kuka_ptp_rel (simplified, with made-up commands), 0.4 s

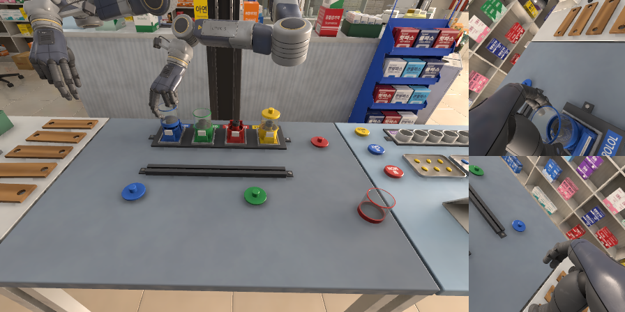R joints 96 80 -77 107 91 -69 -11, 415 -388 202, 0 0 -100, 94 33 0, 66, tips 15 6 124, 24 87 125, 6 87 125, -10 40 66, -22 39 60. L joints -9 76 -93 98 40 -81 80, 353 -170 108, 0 0 -100, -86 52 0, 50, tips 15 -14 124, 24 -79 125, 6 -80 125, -11 -43 56, -22 -42 51. Torso joints 566. Base. Camera 982 36 445, -77 1 -64, 0 100 2

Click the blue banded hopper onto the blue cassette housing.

R: GRIP(66.7)
L: PTP_REL {A1 0.10, A2 -0.61, A3 -0.52, A4 -0.32, A5 -0.69, A6 0.55, A7 0.07}
L: GRIP(35.5)
